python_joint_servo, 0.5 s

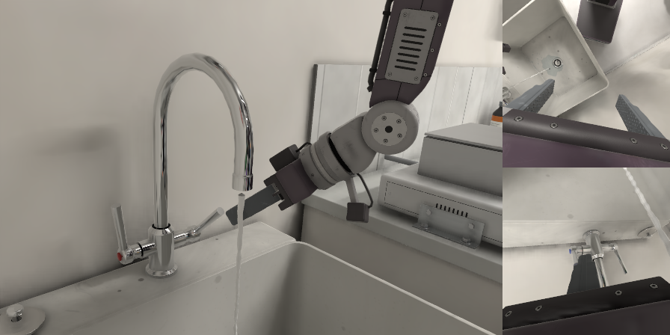R joints 27 77 97 -7 -45 3, 559 -417 432, 73 -28 -63, 38 92 3, 0. L joints -32 26 83 0 70 32, 406 -27 738, 0 0 -100, 0 100 0, 110. Torso joints 894. Camera 526 157 680, 3 -96 -29, -100 -4 5
right.servo_j([0.470, 1.338, 1.701, -0.116, -0.789, 0.055])
right.gripper.move(0.000)
left.servo_j([-0.552, 0.458, 1.453, 0.002, 1.229, 0.551])
left.gripper.move(0.110)
torso.move(0.894)

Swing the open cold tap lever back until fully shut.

right.servo_j([0.500, 1.494, 1.462, -0.112, -0.719, 0.037])
left.servo_j([-0.552, 0.457, 1.454, 0.001, 1.230, 0.551])
